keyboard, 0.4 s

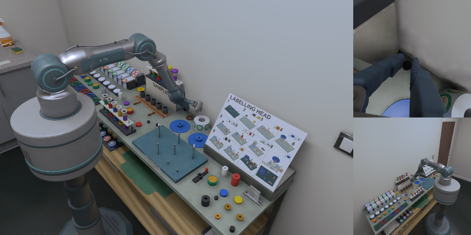R 88 996 1434, 31 77 56, 88 0 -48, 20. Base. Camera 1902, 1 60 80, 100 -2 0

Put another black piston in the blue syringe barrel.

> a39 r69 s32 k2 e7 j6 x2
